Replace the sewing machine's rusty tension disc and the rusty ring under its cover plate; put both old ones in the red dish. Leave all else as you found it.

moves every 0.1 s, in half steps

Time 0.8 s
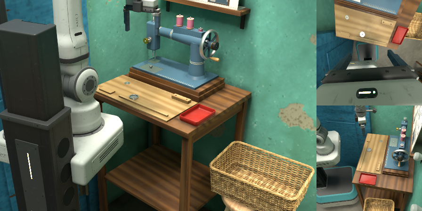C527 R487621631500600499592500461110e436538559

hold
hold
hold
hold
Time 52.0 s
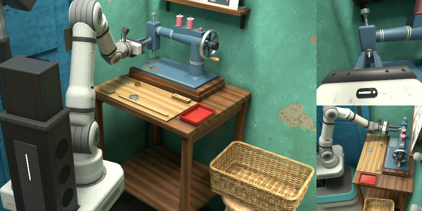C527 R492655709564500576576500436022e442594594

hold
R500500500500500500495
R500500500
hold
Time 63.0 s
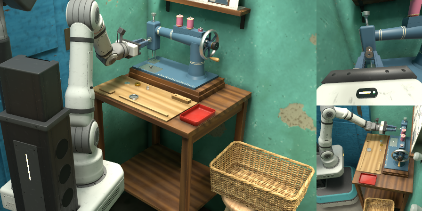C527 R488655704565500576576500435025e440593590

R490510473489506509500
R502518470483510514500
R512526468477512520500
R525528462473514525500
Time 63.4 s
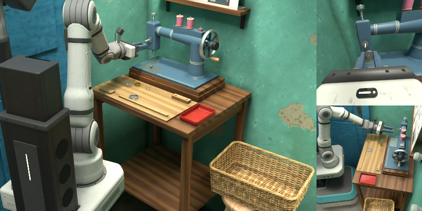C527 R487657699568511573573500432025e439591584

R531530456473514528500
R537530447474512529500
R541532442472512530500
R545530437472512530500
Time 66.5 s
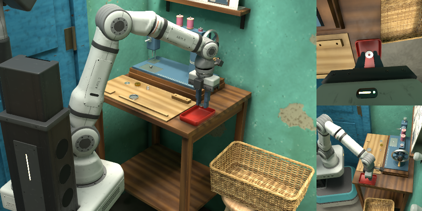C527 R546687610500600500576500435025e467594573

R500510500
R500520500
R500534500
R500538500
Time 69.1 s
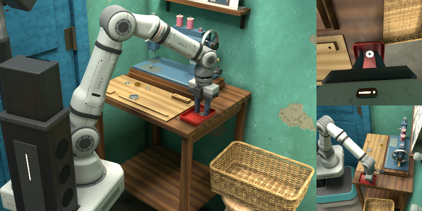C527 R546696610500600500576500435031e470595575

hold
hold
R500498500
R498492501
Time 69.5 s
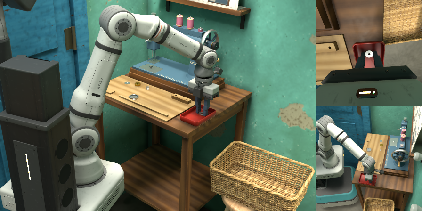C527 R546696610500600500576500435024e470595575

R500484500
R500474500
R500470500
R500474500
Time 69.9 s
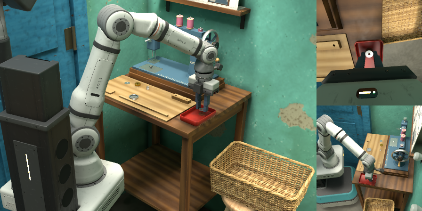C527 R545691610500600500576500435024e468594574

R500482500
hold
hold
hold
R491494508
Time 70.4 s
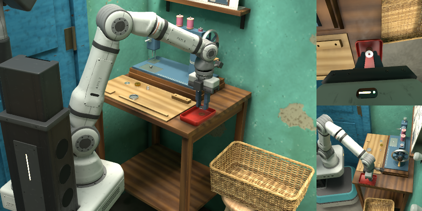C527 R545689610500600500576500435024e468594574

R479488519
R457488540
R439494559
R424498574
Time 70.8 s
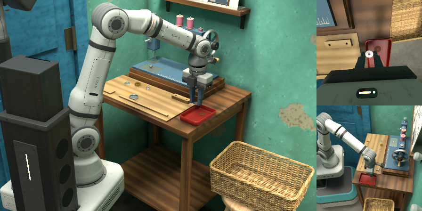C527 R538687617500600500576500435024e463593574

R417500578
R415502582
R413502583
R413502583
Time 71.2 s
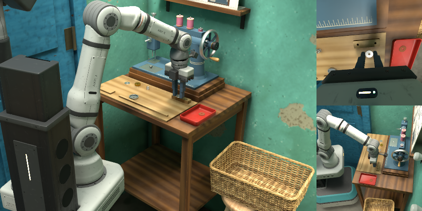C527 R522687634500600499576499435024e457592577

R414502580
R415502582
R415502582
R415500582
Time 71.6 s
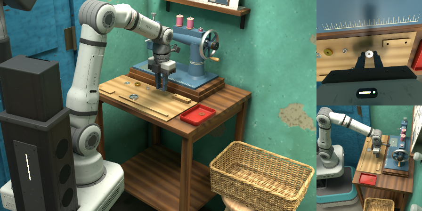C527 R505688650501600499576499435024e453592582

R415502582
R415502582
R415502582
R417500581
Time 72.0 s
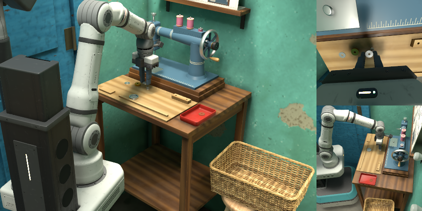C527 R490688665501600499576499435024e450593589

R420502579
R430508568
R444512553
R466516532501500502500
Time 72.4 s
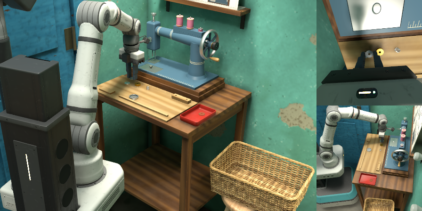C527 R475689679501600499576499435024e448596598

R484518515
R496512505
R498504501
hold
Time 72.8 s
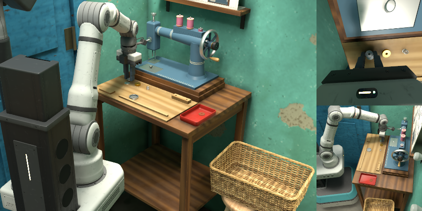C527 R472692683500600500576500435024e448597600

hold
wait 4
R495502492
R489506483
R488512482
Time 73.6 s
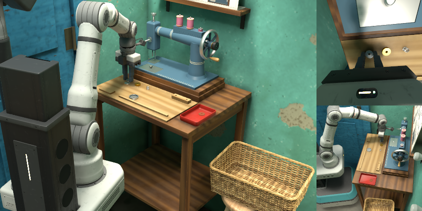C527 R470693681500600500576500435024e447597599

R492516484
R495516492
R498512497
hold
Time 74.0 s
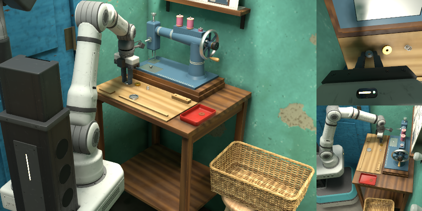C527 R470695679500600500576500435024e446596598

R500508500
hold
hold
R499504498
R499500498
R499502498
R500504500
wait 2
R500502500500500500504
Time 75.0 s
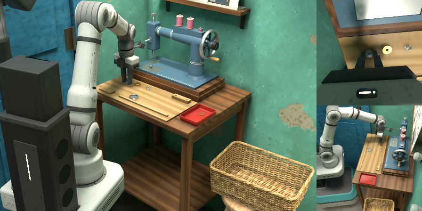C527 R469695679500600500576500435024e446596598

R500500500500500500510
R500500500500500500507
hold
R500500500
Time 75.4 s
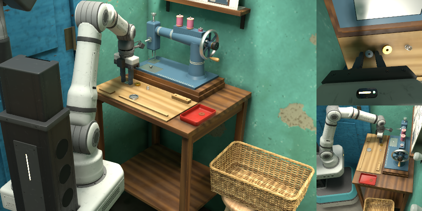C527 R469695679500600500576500435033e446596597

R500502500
hold
R500502500
R500500500500500500493
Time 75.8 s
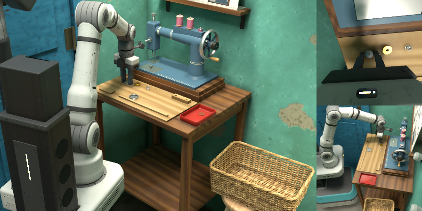C527 R469695679500600500576500435031e446596598

hold
R500500500500500500493
hold
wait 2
R500496500
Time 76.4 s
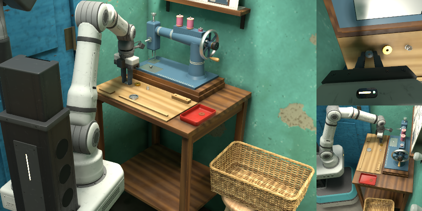C527 R469695679500600500576500435024e446596598

R500488500
R503476505507500496500
R505466508512500490500
R510462515521500484500
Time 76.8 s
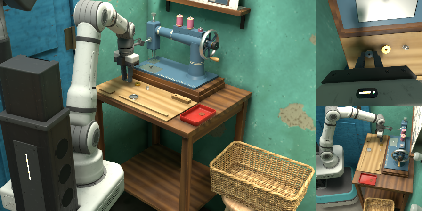C527 R470691680503600504576500435024e445595595

R514466517526500478500
R516470521531500475500
R514470522532500472500
R515468523533500474500
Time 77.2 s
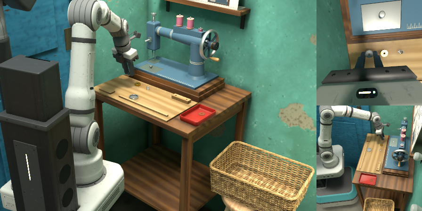C527 R472686683517596520576500435024e442592587

R517468522533500474500
R519468521533500474500
R516470521532500472500
R514468522532500472500
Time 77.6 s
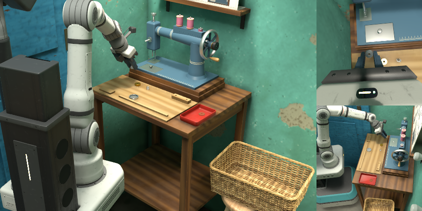C527 R476679688536583543576500435024e440590580

R515466519531500475500
R515468519530500476500
R514470517530500476500
R514470517530500476500
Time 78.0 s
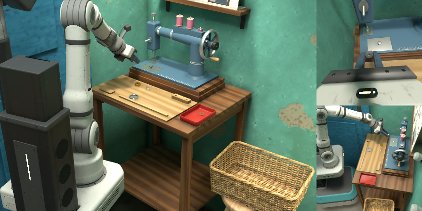C527 R479673692549565558577500436024e439589577

R514466517530500476500
R512464518531502475500
R513464520533502474500
R515462519533500474500
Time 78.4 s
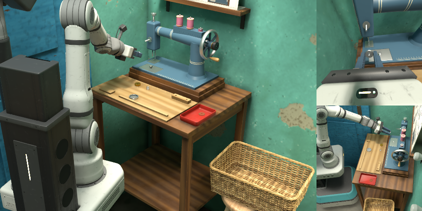C527 R482666696559542569576500435024e438590578

R514462517532500472500
R511462517532500472500
R510464519533500474500
R513468520529500479500
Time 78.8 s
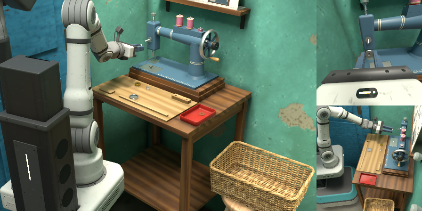C527 R484658699564515576576500435024e438591583

R515476519522500483500
R517484518514500488500
R517490518507500493500
R510496512
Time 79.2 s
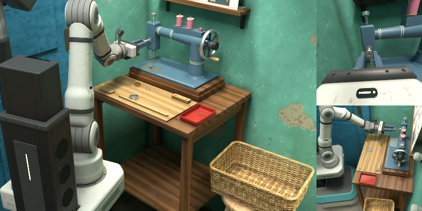C527 R487655703564500576576500436024e440592589

hold
hold
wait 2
R502500503
R504500507
